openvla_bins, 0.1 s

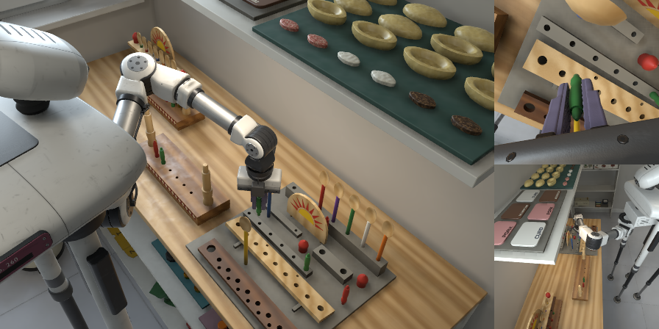R 33 109 1270, 1 73 69, 99 8 -9, 14. Base. Camera 1101, 0 -72 -69

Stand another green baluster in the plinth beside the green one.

115 116 138 128 128 128 0 128 128 128
